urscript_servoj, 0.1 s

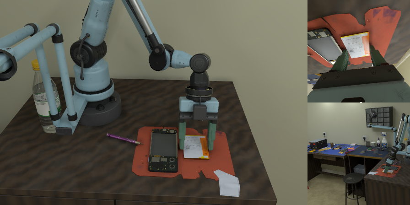R joints 17 23 151 -19 84 74, 305 -165 21, 0 -34 -94, 100 1 0, 64. Camera 224 -738 519, -5 84 -54, 100 5 0
servoj([0.2921, 0.3964, 2.6313, -0.3336, 1.4725, 1.2868])
rq_move(81)

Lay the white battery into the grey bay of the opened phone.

rq_move(108)
